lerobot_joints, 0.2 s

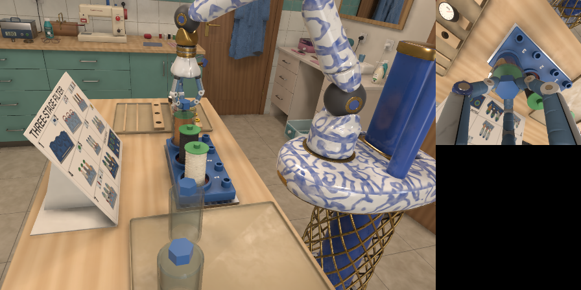R joints 8 27 -26 95 13 61 -137, 478 -221 200, 0 0 -100, -15 99 0, 30, tips 0 -25 145, 19 11 144, -19 11 144. Torso joints 592. Base. Camera 648 661 552, -28 -83 -49, -96 27 9
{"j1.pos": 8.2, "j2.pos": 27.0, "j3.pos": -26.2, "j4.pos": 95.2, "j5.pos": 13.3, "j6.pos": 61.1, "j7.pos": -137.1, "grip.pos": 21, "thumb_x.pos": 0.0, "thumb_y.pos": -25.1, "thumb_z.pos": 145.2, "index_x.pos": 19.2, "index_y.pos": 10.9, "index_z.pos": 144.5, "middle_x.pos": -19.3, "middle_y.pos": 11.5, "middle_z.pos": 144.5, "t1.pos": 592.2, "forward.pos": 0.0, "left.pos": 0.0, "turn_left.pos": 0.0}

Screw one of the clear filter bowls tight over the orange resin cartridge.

{"j1.pos": 4.2, "j2.pos": 27.6, "j3.pos": -31.7, "j4.pos": 95.4, "j5.pos": 16.3, "j6.pos": 61.7, "j7.pos": -118.4, "grip.pos": 11, "thumb_x.pos": 0.0, "thumb_y.pos": -10.0, "thumb_z.pos": 139.2, "index_x.pos": 2.1, "index_y.pos": 1.0, "index_z.pos": 135.4, "middle_x.pos": -2.3, "middle_y.pos": 1.4, "middle_z.pos": 135.5, "t1.pos": 591.6, "forward.pos": 0.0, "left.pos": 0.0, "turn_left.pos": 0.0}
